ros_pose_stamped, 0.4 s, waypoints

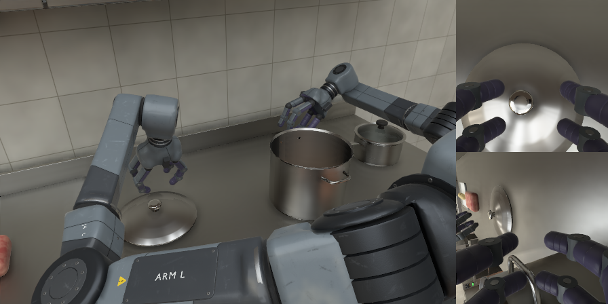R 791 -140 163, -5 83 -55, 4 -55 -83, 25, tips 22 -22 176, 22 22 176, -22 12 173, -22 -15 174. L 724 333 145, 42 5 -90, 11 -99 0, 55, tips 22 37 176, 22 -37 176, -22 -37 176, -22 37 176. Camera -105 462 699, 80 -33 -50, -40 -92 -2
right_pose: {position: {x: 0.7910, y: -0.1403, z: 0.1634}, orientation: {x: -0.881, y: -0.030, z: 0.015, w: 0.472}}
right_gripper: {position: 0.0254}
right_thumb: {thumb_x: 0.0220, thumb_y: -0.0225, thumb_z: 0.1759}
right_index: {index_x: 0.0221, index_y: 0.0221, index_z: 0.1760}
right_middle: {middle_x: -0.0221, middle_y: 0.0122, middle_z: 0.1734}
right_ring: {ring_x: -0.0221, ring_y: -0.0150, ring_z: 0.1738}
left_pose: {position: {x: 0.7238, y: 0.3331, z: 0.1449}, orientation: {x: -0.974, y: -0.053, z: -0.218, w: 0.014}}
left_gripper: {position: 0.0553}
left_thumb: {thumb_x: 0.0221, thumb_y: 0.0370, thumb_z: 0.1762}
left_index: {index_x: 0.0221, index_y: -0.0375, index_z: 0.1758}
left_middle: {middle_x: -0.0221, middle_y: -0.0374, middle_z: 0.1759}
left_ring: {ring_x: -0.0221, ring_y: 0.0374, ring_z: 0.1759}

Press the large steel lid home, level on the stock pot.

right_pose: {position: {x: 0.7912, y: -0.1404, z: 0.1631}, orientation: {x: -0.882, y: -0.029, z: 0.016, w: 0.470}}
right_gripper: {position: 0.0253}
right_thumb: {thumb_x: 0.0220, thumb_y: -0.0222, thumb_z: 0.1756}
right_index: {index_x: 0.0221, index_y: 0.0225, index_z: 0.1761}
right_middle: {middle_x: -0.0221, middle_y: -0.0020, middle_z: 0.1667}
right_ring: {ring_x: -0.0221, ring_y: 0.0000, ring_z: 0.1673}
left_pose: {position: {x: 0.7403, y: 0.3533, z: 0.1141}, orientation: {x: -0.972, y: -0.083, z: -0.218, w: 0.020}}
left_gripper: {position: 0.0557}
left_thumb: {thumb_x: 0.0221, thumb_y: 0.0371, thumb_z: 0.1762}
left_middle: {middle_x: -0.0221, middle_y: -0.0379, middle_z: 0.1760}
left_ring: {ring_x: -0.0221, ring_y: 0.0379, ring_z: 0.1760}
